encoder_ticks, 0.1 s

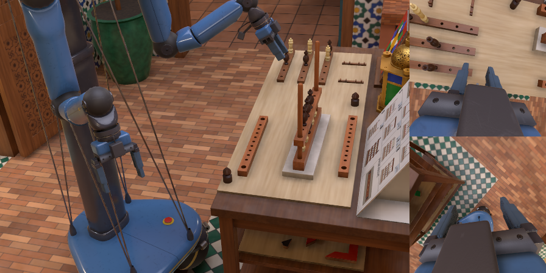R joints 23 -4 127 0 -106 0, 416 -358 968, 27 -11 -96, -39 -92 0, 94. L joints 39 2 118 12 -90 -19, 459 461 981, 51 14 -85, 28 -96 1, 39. Torso joints 741. Base. Camera 1334 -1189 1890, -50 66 -55, 83 56 -8
2310,2004,3487,2049,846,2051,94,2489,2066,3396,2184,1021,1830,39,741,0,0,2048

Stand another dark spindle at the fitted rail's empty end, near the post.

2310,2004,3488,2049,846,2051,94,2581,2075,3367,2221,1028,1748,39,741,0,0,2048
